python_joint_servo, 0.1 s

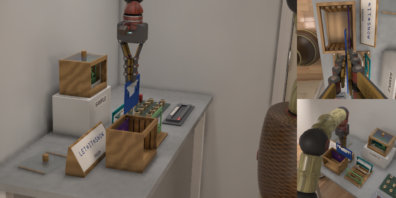R joints -27 20 18 78 -1 64 114, 606 289 275, 0 -1 -100, 100 6 0, 2. Torso joints 247. Base. Camera 12 1742 663, 33 -90 -28, -94 -35 3
arm.servo_j([-0.469, 0.349, 0.319, 1.354, -0.013, 1.118, 1.984])
arm.gripper.move(0.002)
torso.move(0.247)
base.move(0.000, 0.000, 0.000)

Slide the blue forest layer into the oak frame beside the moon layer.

arm.servo_j([-0.525, 0.378, 0.310, 1.320, -0.006, 1.127, 2.036])
arm.gripper.move(0.000)
